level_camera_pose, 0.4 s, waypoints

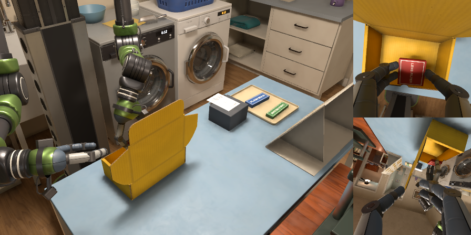R -200 483 519, 69 36 63, -72 41 56, 30, tips 0 -24 146, 12 23 147, -12 23 147. L -135 621 712, 16 97 -16, -69 0 -73, 51, tips 0 33 145, 12 -35 147, -12 -35 146. Base. Camera 737, 0 59 80, 100 1 0
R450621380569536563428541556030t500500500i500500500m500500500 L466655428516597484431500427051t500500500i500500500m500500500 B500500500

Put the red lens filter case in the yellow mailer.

L463657422515598485428501431037t500491498i500508499m500507499
